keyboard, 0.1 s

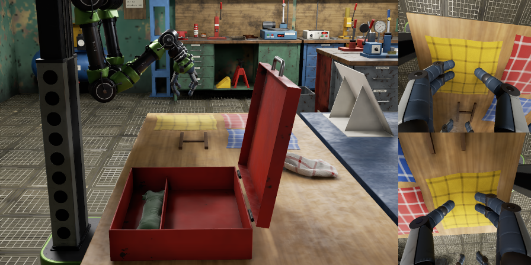R -67 382 2039, 0 100 0, -100 0 -1, 37, tips 0 -27 146, 12 26 146, -12 26 146. L -70 384 2238, 0 100 -1, 100 0 0, 36, tips 0 27 145, 12 -26 146, -12 -26 147. Base. Camera 545, 0 27 96, 100 0 0

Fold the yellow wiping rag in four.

R> d1 f7 s1 L> f7
